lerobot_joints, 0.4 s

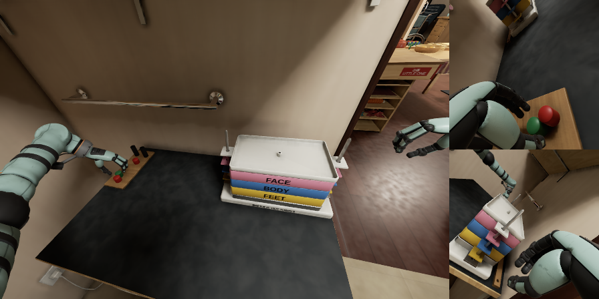R joints 73 64 -24 59 155 -109 -29, 623 -315 197, 5 34 -94, 21 91 35, 14, tips 13 26 105, 18 53 105, 3 53 105. L joints 59 73 -27 35 145 -109 -56, 552 560 39, 0 0 -100, -48 88 0, 38, tips 13 -14 104, 18 -65 105, 3 -65 105. Torso joints 131. Base. Head 14 24. Camera 235 23 484, 73 22 -64, 23 -97 -7
{"right_j1.pos": 73.4, "right_j2.pos": 64.3, "right_j3.pos": -23.8, "right_j4.pos": 58.8, "right_j5.pos": 155.5, "right_j6.pos": -109.1, "right_j7.pos": -29.3, "right_grip.pos": 17, "right_thumb_x.pos": 13.1, "right_thumb_y.pos": 26.1, "right_thumb_z.pos": 104.5, "right_index_x.pos": 17.6, "right_index_y.pos": 52.6, "right_index_z.pos": 105.3, "right_middle_x.pos": 3.0, "right_middle_y.pos": 52.8, "right_middle_z.pos": 105.4, "left_j1.pos": 58.7, "left_j2.pos": 72.8, "left_j3.pos": -26.6, "left_j4.pos": 35.0, "left_j5.pos": 145.5, "left_j6.pos": -108.8, "left_j7.pos": -55.6, "left_grip.pos": 47, "left_thumb_x.pos": 12.9, "left_thumb_y.pos": -14.3, "left_thumb_z.pos": 104.3, "left_index_x.pos": 18.1, "left_index_y.pos": -64.6, "left_index_z.pos": 104.8, "left_middle_x.pos": 3.0, "left_middle_y.pos": -64.6, "left_middle_z.pos": 104.9, "t1.pos": 130.5, "forward.pos": 0.0, "left.pos": 0.0, "turn_left.pos": 0.0, "pan.pos": 13.9, "tilt.pos": 24.1}

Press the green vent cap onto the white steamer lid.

{"right_j1.pos": 73.4, "right_j2.pos": 64.4, "right_j3.pos": -23.8, "right_j4.pos": 58.8, "right_j5.pos": 155.5, "right_j6.pos": -109.1, "right_j7.pos": -29.3, "right_grip.pos": 18, "right_thumb_x.pos": 13.1, "right_thumb_y.pos": 26.2, "right_thumb_z.pos": 104.5, "right_index_x.pos": 17.7, "right_index_y.pos": 52.6, "right_index_z.pos": 105.4, "right_middle_x.pos": 2.8, "right_middle_y.pos": 53.3, "right_middle_z.pos": 104.7, "left_j1.pos": 59.3, "left_j2.pos": 71.0, "left_j3.pos": -27.2, "left_j4.pos": 32.3, "left_j5.pos": 144.3, "left_j6.pos": -108.7, "left_j7.pos": -58.3, "left_grip.pos": 47, "left_thumb_x.pos": 13.1, "left_thumb_y.pos": -14.4, "left_thumb_z.pos": 104.4, "left_index_x.pos": 18.1, "left_index_y.pos": -64.6, "left_index_z.pos": 104.8, "left_middle_x.pos": 3.0, "left_middle_y.pos": -64.6, "left_middle_z.pos": 104.9, "t1.pos": 130.4, "forward.pos": 0.0, "left.pos": 0.0, "turn_left.pos": 0.0, "pan.pos": 13.7, "tilt.pos": 24.2}
